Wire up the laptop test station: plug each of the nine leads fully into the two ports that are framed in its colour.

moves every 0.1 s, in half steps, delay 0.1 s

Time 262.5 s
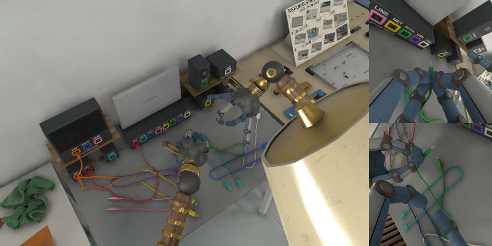C553 R528760445442576472568565534021t500479663i646500657m500521662r354500658e635736390 L494769438503539592487409539002t500510677i510500677m501489678r487503678e459766277

R533502515524472462500 L490520522481490546500
R531502514527472464500 L490520522480490548500
R529502513527472464500e499438541 L489522524479490546500m499518489
R532504512528472467500e512420542 L490522526479490546500
R535506514528470471500e518422534 L488524527478490543500
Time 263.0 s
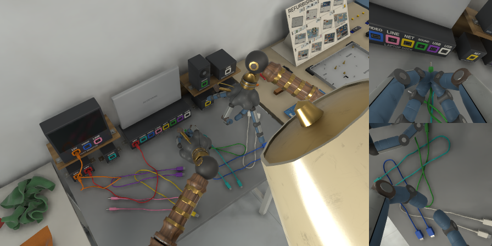C553 R538762451479596482572528564021t500479663i646500657m500521662r354500658e634718404 L489775444474551582521420556002t500510677i510500677m501489678r487503678e455756297

R542508519525466478500e518446519 L484526530481492537500
R546508521520460485500 L481530533484494530500
R548508524512454492500 L479528532491496516500
R550510525503452497500 L481520527
R548510524500452500500e527480494 L486510518
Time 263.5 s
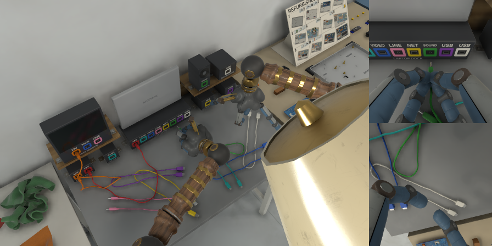C553 R550765458500600500545500589021t500479663i646500657m500521662r354500658e641705408 L484783453452551572539439569002t500510677i510500677m501489678r487503678e459746316

R543508522500450500500 L491502509
R537506519500454500500 L494498504
R528506515500462500500
R524506511500472500500
R518504508502482501500
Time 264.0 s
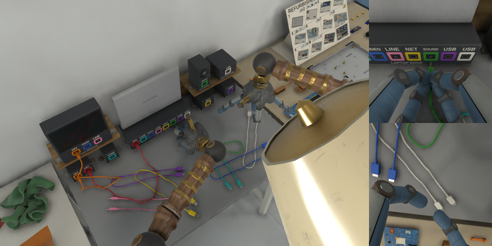C553 R562768464500600500503500600021t500479663i646500657m500521662r354500658e648701406 L481785457453552571539439569002t500510677i510500677m501489678r487503678e460744317

R510500502503492499500
R503496499501498498500
hold
hold
hold
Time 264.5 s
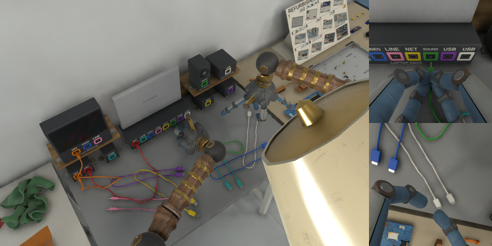C553 R564769466500600500494500600021t500479663i646500657m500521662r354500658e649700405 L481785457453552572539439569002t500510677i510500677m501489678r487503678e459744317

hold
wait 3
L496496505502500501500
L491494509
L491494509
L493496506
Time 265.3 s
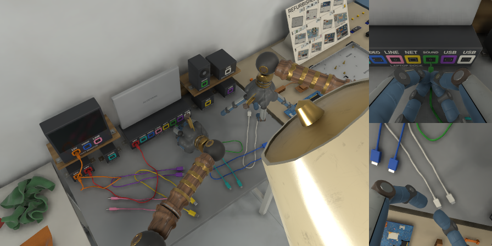C553 R564769466500600500494500600021t500479663i646500657m500521662r354500658e649700405 L480785458453551572539439569002t500510677i510500677m501489678r487503678e459743318

L497498503
L497500501
L498500499
L498500499
L498500499
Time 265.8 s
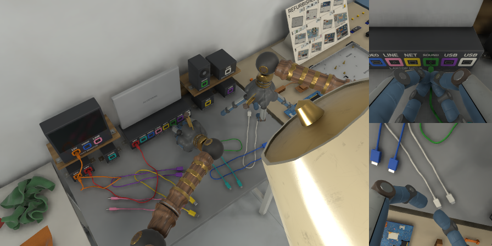C553 R564769466500600500494500600021t500479663i646500657m500521662r354500658e649700405 L479785460453551572539439569002t500510677i510500677m501489678r487503678e459743319

L498498499
L498498499
L497496501
L497496501
L497496501
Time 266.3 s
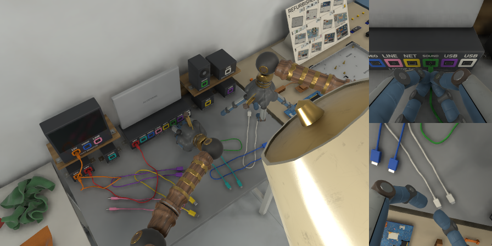C553 R564769466500600500494500600021t500479663i646500657m500521662r354500658e649700405 L479785460453551572539439569002t500510677i510500677m501489678r487502678e460742319

hold
hold
hold
L495498502
L490498507
L490496508
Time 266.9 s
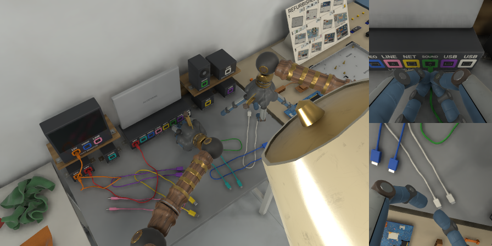C553 R564769466500600500494500600021t500479663i646500657m500521662r354500658e649700405 L479785461453551572539439569002t500510677i510500677m501489678r487502678e460742320

L490496508
L490496508
L486496511
L485496513r518498489
L485498513
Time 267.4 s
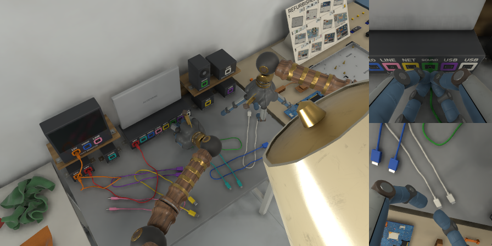C553 R564769465500600500494500600021t500479663i646500657m500521662r354500658e649700405 L478785462453552572539439569002t500510677i510500677m501488678r487502678e460741321

L484498515m499519488
L483498519r519498489
Li483500490m499520488
R499498497 L489496510t500493496i488500493m499516492r514498492
L492498503t500497498i493501496m499510495r508498495
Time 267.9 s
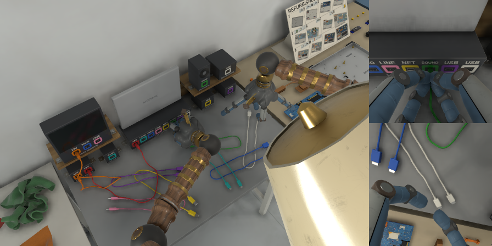C553 R564768465500600500494500600021t500479663i646500657m500521662r354500658e649700405 L477785464453552571539439570002t500510677i510499677m501488678r487502678e460740322

L497498497t500498499i495501497m499508496r506498496
L499498493m499509496r508498496
L501498494t500496498i493500496m499510495r509498495
L501498494t500495497i492500495m499511494r511498494
Lt500494497i490500495m499512493r512498494
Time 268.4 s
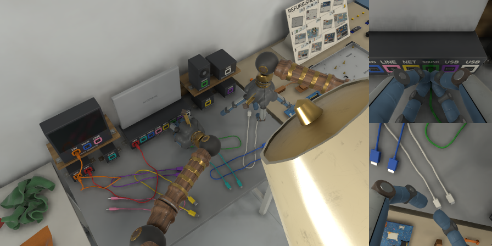C553 R564769466500600500494500600021t500479663i646500657m500521662r354500658e649700406 L477785463453551572539439569004t500511678i511500678m501488679r486502678e459741321

Lt500493496i489500494m499514492r513498493
Li488500493m499515492r514497492
Lt500493496
L498498499496500498500t500498497i494500495m499508494r508497494
L497496503495500498500t500508500i506500499m499495498r496497498
L497494503494500495500t500514501i514500501m499487500r489497500
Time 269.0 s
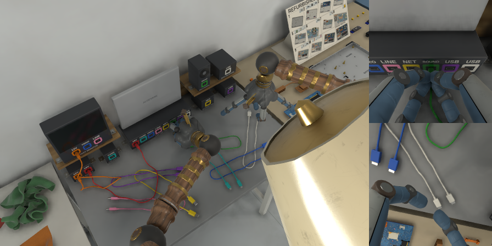C553 R564769466500600500494500600021t500479663i646500657m500521662r354500658e649700405 L477785463453552571539440570004t500511677i511500677m501488678r486503678e460740321

L497496501490500493500t500513502i514500502m499486501r488497501
L498496499490500493500m499488502r489498503
L498494499492500494500t500503501m500495501r495500501
L499494497m500499500
L502492496497500497500r501501500
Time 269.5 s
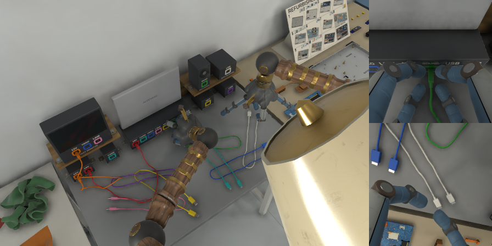C553 R564769466500600500494500600021t500479663i646500657m500521662r354500658e649700405 L477784464456560566536444575033t500526679i526500678m500473679r474500679e459737324

L504486491
L504478486
L504474477503502499500
L503468469507504494500
L494466460513508486500
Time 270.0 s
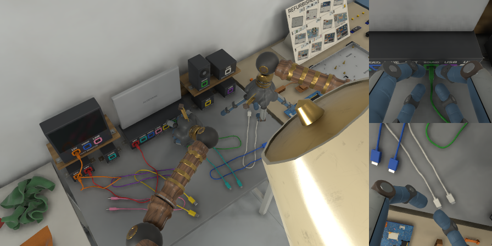C553 R564769466500600500494500600021t500479663i646500657m500521662r354500658e649700405 L478780460458561567535443574033t500526679i526500678m500474679r474500679e457738322

L486464454521512479500t500497500i498500500m500502500r503500500
L476462450528512473500t500497499i497500499m500503499r504500499
L469462447530512467500t500498500i499500500m500501500r502500500
R499498497 L465464447528510467500t500497499i497500499m500503499r504500498e487558387
L462464448528508467500t500500501i501500501m500499501r500499500
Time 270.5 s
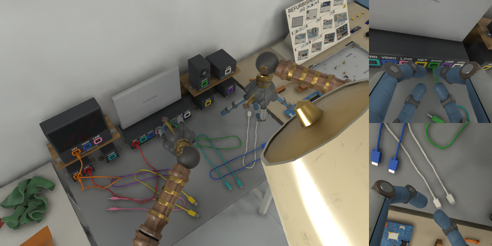C553 R564768465500600500494500600021t500479663i646500657m500521662r354500658e649700405 L473768446482550585523419553027t500523679i524500678m500476678r478500679e447755292

L462468448527508468500t500498499i498500499m500503499r504500499e517550398
L461470450525510469500t500491495i488500494m500512494r512500494e522542407
L458470452523508469500t500500499i499500501m500502501r499500501e513530418
L455470453522506470500t500503502i502500502m500498502
L454470451519506471500t500505503
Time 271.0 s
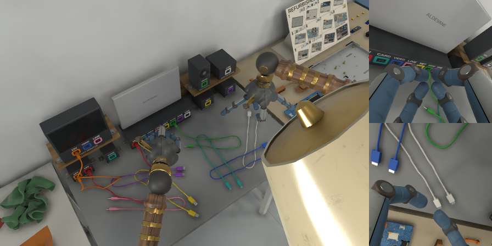C553 R564769465500600500494500600021t500479663i646500657m500521662r354500658e649700405 L464760435499533594502406533018t500519677i518500677m500481677r483500677e451764271

L447466443512504473500
L436460434505500474500e455486438
L434460433501496474500e430470440
L440466438500494476500e414456444
L450474449497496481500e419454455
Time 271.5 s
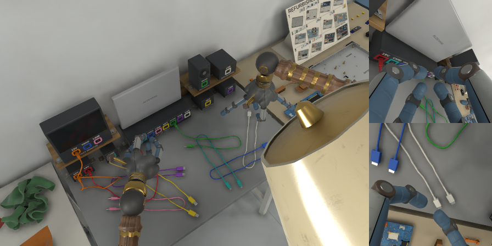C553 R564769465500600500494500600021t500479663i646500657m500521662r354500658e649700405 L448749419505524597478406525025t500522679i522500679m500478679r478500679e444763252

L462480463497498488500e433458468
L479490479499500493500e453468483
L491496491
hold
hold
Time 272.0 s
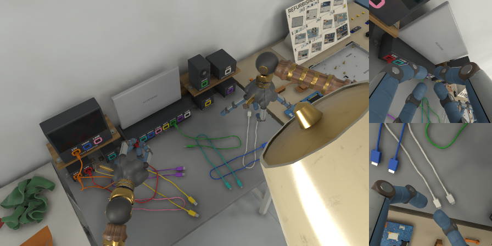C553 R564769466500600500494500600021t500479663i646500657m500521662r354500658e649700405 L442746412505525597470408525025t500522679i522500679m500478679r478500679e430755243

L500500496
hold
hold
B500494500
B500484501
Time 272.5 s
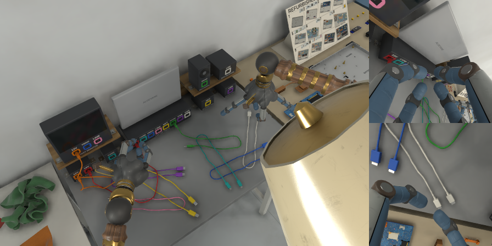C553 R564769466500600500494500600021t500479663i646500657m500521662r354500658e649700405 L442746412505525597470408525025t500522679i522500679m500478679r478500679e430755243

B500473501
B500464500
B501456500
B501449501
B500444501
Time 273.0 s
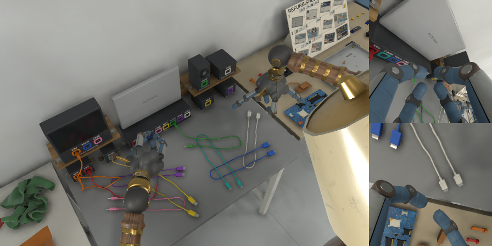C553 R579768476500600500494500600021t500479663i646500657m500521662r354500658e662700414 L457746422505525597470408525025t500522679i522500679m500478679r478500679e443755252

B500442501
B500441501
B500441501
B500444500
B501448500
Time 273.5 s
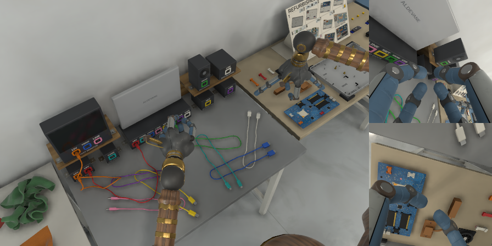C553 R606769494500600500493500600021t500479663i646500657m500521662r354500658e689700433 L484746440505525597470408525025t500522679i522500679m500478679r478500679e470755269

B501454501
B500462501
B500471500
B500480500
B500491500
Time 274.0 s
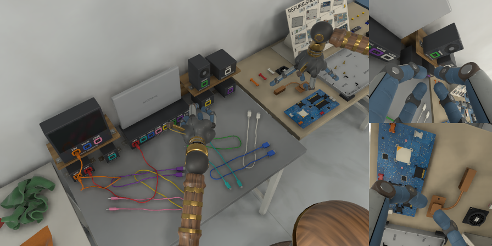C553 R624769507500600500493500600021t500479663i646500657m500521662r354500658e709700447 L502746452504525597470408525025t500522679i522500679m500478679r478500679e491755283

hold
hold
hold
hold
hold
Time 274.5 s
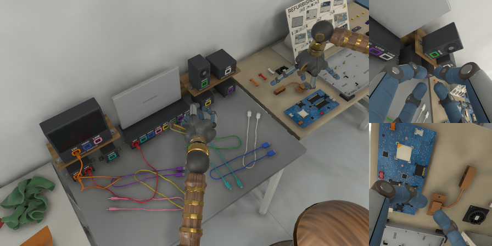C553 R624768507500600500493500600021t500479663i646500657m500521662r354500658e710700447 L502746452505525597470408525025t500522679i522500679m500478679r478500679e491755283

hold
L499498497
hold
hold
R483492490 L486492483e473480488
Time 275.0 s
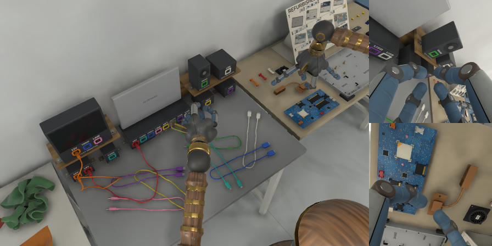C553 R624769507500600500493500600021t500479663i646500657m500521662r354500658e710700447 L502746452505525597470408525025t500522679i522500679m500478679r478500679e492755283

R463486479 L471486467e449458468
R438484468 L450478449e442446450
R420486459 L437472435e444440435
R406490451 L427468423e440428423
R398492448 L423464417e439412416
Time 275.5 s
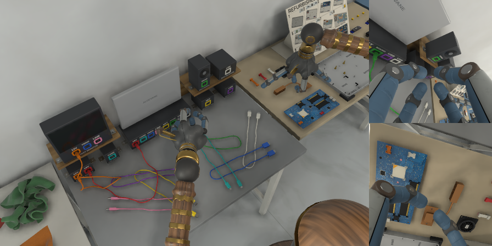C553 R609766499500600500493500600021t500479663i646500657m500521662r354500658e703700451 L491741440504524597470408525025t500522679i522500679m500478679r478500679e481745272

R397494447 L421464416e440398414
R398494450 L422464419e441384416
R409496455 L428466426e448380426
R418498459 L436470434e454376437
R426498460 L444472440e459370451
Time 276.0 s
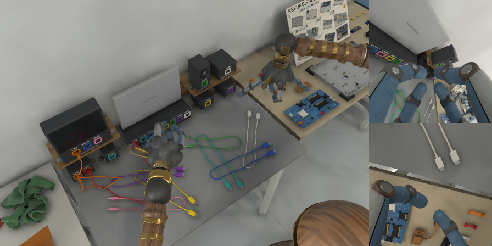C553 R582765486501600500493500600021t500479663i646500657m500521662r354500658e683701458 L470732418504524597470408525025t500522679i522500679m500478679r478500679e468718248

R437498465 L451476447e464372462
R443500470 L457478454e467368476
R444500473 L459480455
R439500470 L457478454
R427500463e428502505 L454476451
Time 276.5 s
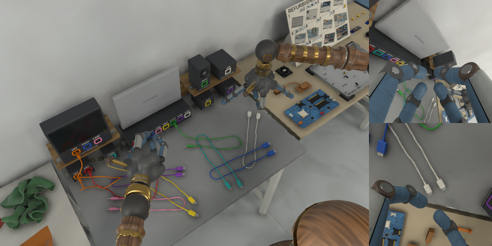C553 R563765477501600500493500600021t500479663i646500657m500521662r354500658e667702460 L456726404504525597470408525025t500522679i522500679m500478679r478500679e460684236

R414500457e418498502 L457476450498502499500
R406502451e409498498 L463480459e497400507
R400504449e398498493 L474486471e502446505
R397506447e397498489 L488494483e499476506
R396506449501500503500e396498482 Le497492507
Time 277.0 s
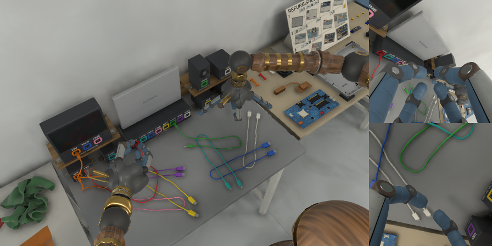C553 R537766464501600500493500600021t500479663i646500657m500521662r354500658e644702460 L446721393505525597470408526025t500522679i522500679m500478679r478500679e459654235

R398510450e397498476
R398512448e395496470
R400516449e396496464
R401520451e399498457
R414526457e410502455
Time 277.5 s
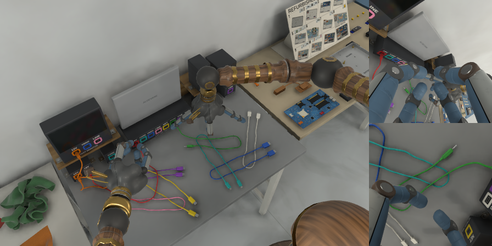C553 R508770449501600500494500600021t500479663i646500657m500521662r354500658e615700453 L446721393505525597470408526025t500522679i522500679m500478679r478500679e459653235

R431530464e427504458
R455532478
R479528488
R495516498
hold
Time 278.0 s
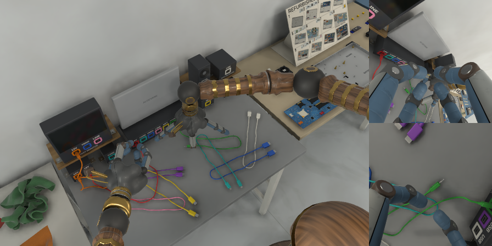C553 R493778442501600500494500600021t500479663i646500657m500521662r354500658e598702443 L446721393505525597470408526025t500522679i522500679m500478679r478500679e459654235

hold
hold
hold
hold
R506498501 L506498501
R508498501 L507498503
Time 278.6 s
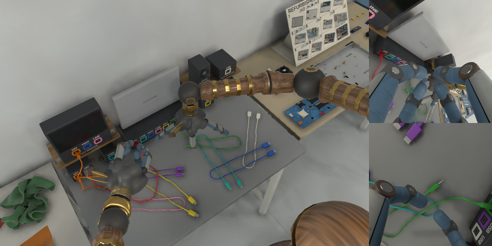C553 R493778442500600500493500600021t500479663i646500657m500521662r354500658e598702443 L446721393505525597470408526025t500522679i522500679m500478679r478500679e459654235

hold
R504498500
hold
hold
R491516500500508500500
R479538502500514500500
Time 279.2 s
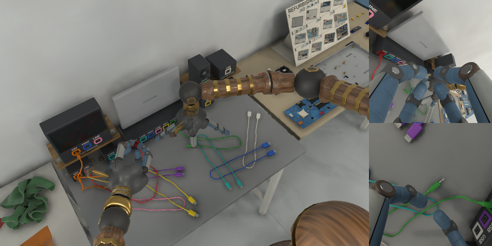C553 R494779443500600500494500600021t500479663i646500657m500521662r354500658e599702443 L446721394505525597470408526025t500522679i522500679m500478679r478500679e459654235

R483552499
R492556499e478516477
R498548499
R502534501
R504524500
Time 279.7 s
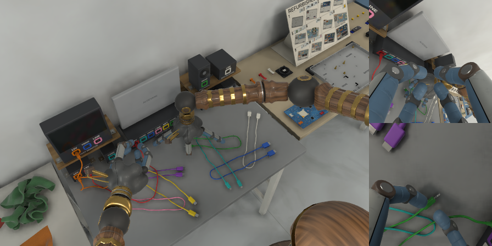C553 R490793443501600500500500600021t500479663i646500657m500521662r354500658e593707437 L446721394505525597470408526025t500522679i522500679m500478679r478500679e459654235

R504516500
R503508499
hold
Rt500502500m500498500
Rt500504500m500496500
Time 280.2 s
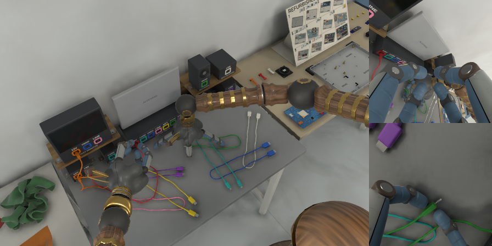C553 R490796443500600500500500600021t500480662i646500657m500520662r354500658e593708436 L446721394505525597470408526025t500522679i522500679m500478679r478500679e459654235

R503500499t500504500
Rt500504501m500496501
Rt500504501m500496501
Rt500504501m500496501
Rt500505500m500495500
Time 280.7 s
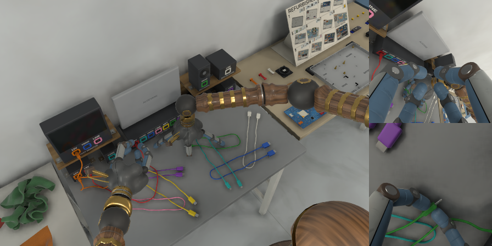C553 R490796443500600500500500600008t500487663i646500657m500514663r354500658e593708436 L446721394505525597470408526025t500522679i522500679m500478679r478500679e459654235

Rt500501499m500498499
Rt500504497i496500503m500494496r502500501
Rt500506495i493500506m500490493r506500505
Ri492500506r508500506
Rt500506496i492500506r508500506
Ri492500506r508500506
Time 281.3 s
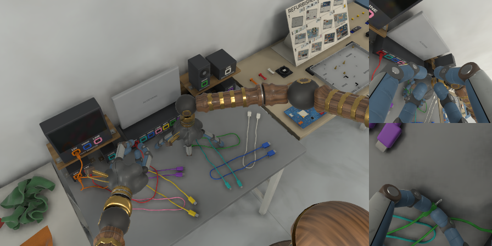C553 R490796443500600500500500600005t500489662i639500663m501513662r361500663e593709436 L446721394505525597470408526025t500522679i522500679m500478679r478500679e459654235

Ri492500506r508500506
hold
Ri492500505r508500505 L504498500
hold
R503496499i492500505r508500505
R503488499
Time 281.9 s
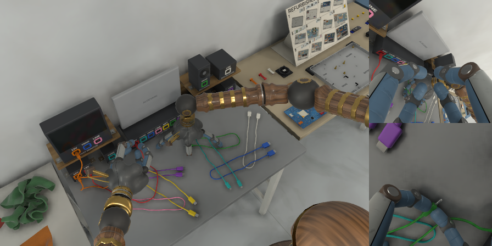C553 R490795443500600500500500600005t500489662i635500666m501513663r365500666e593708436 L446721394505525597470408526025t500522679i522500679m500478679r478500679e459655235

R504482500i492500505r508500505
R504476500i492500505r508500505
R503466499i492500505r508500505
R501460498i491500505r509500504
R503456499i491500504r508500504e490476507
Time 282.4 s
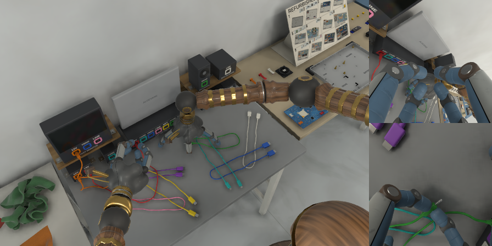C553 R490789443500600500500500600005t500489662i623500673m501513663r377500674e594706438 L446721394505525597470408526025t500522679i522500679m500478679r478500679e459654234

R503456499e494474508
R503462499
R503476499
R503486499
R503494499
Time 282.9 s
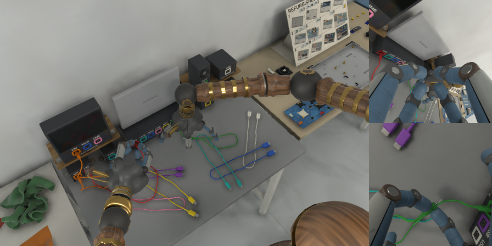C553 R490780443500600500500500600005t500489662i616500677m501513663r384500677e595702440 L446721394505525597470408526025t500522679i522500679m500478679r478500679e459655234

hold
hold
R506478501t500507495i501500500m499489492
R511458500497502501500t500511492i502500500m499483488r499500499
R518446504487510501500i501500500m500482487
R526446505476518500500i499500500r500501500
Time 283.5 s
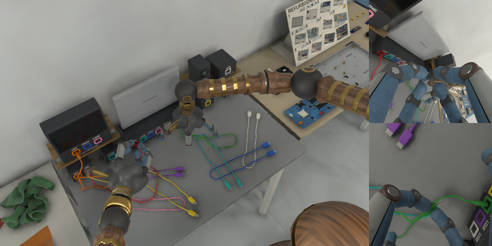C553 R491775443500600499500501600004t500489662i617500676m500513662r384500677e596701442 L446721394505525597470408526025t500522679i522500679m500478679r478500679e459655234

R529450509468524503500t500511491r501500501e526498516
R529458509463528505500e530506516
R533464510462528507500
R533468508460528511500 L506498501
R535468509461530513500 L519502511502500496500
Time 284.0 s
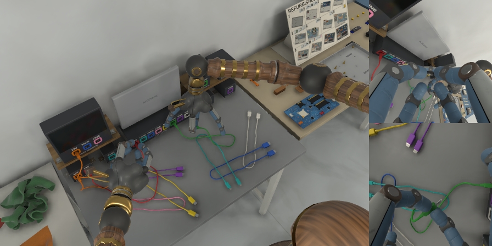C553 R498763444493595471522530593004t500489662i616500676m501512663r384500677e606702447 L446721394505525597470408526025t500522679i522500679m500478679r478500679e459655234

R537470510463530514500 L536508523503500493500e492550514
R538472508462528516500e566548504 L555514538506502487500e491578516
R538474508464528517500 L570516549508502482500e492602518
R536474507468526518500 L577518552508502482500e497616527
R533480504471524520500 L580522551507502484500e507630529
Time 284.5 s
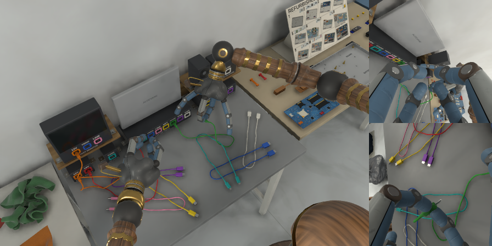C553 R506754447468578445538563568004t500489662i616500676m501512663r384500677e626716450 L457724402509520598461411522025t500522679i522500679m500478679r478500679e458671236

R531480505474522519500 L579518553507504484500e517636532
R531484503474522519500 L580520551507504484500e525636537
R531484503475522522500 L581520554506502483500e532636545
R531484503476524524500 L588522557506504483500e537628554
R533482504474528528500 L597522561508504482500e541620565
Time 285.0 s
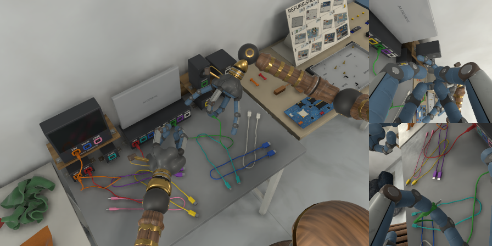C553 R513748448443554439536584540004t500489662i616500676m501512663r384500677e644734442 L479730417514512598447417518025t500522679i522500679m500478679r478500679e464708245

R533484504473528532500 L601524563508504482500e552620569
R531484503474528532500 L600522560506504481500e560614571
R529486500478528534500 L594518553505502485500e563600564
R525486498480530535500 L585514545504502491500e564584557
R521488496483526534500 L565510531502502495500
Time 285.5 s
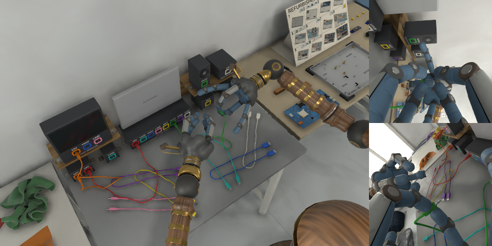C553 R521742450416520450517598511004t500489662i616500676m501512663r384500677e657756420 L505736435519503598435426515025t500522679i522500679m500478679r478500679e479740262

R517488497487522529500 L548506520
R506488496491516520500 L535502514500506500500
R496490494494510513500 L530500511497514501500
R495494496 L526500510
R499498497 L524498506500504500500
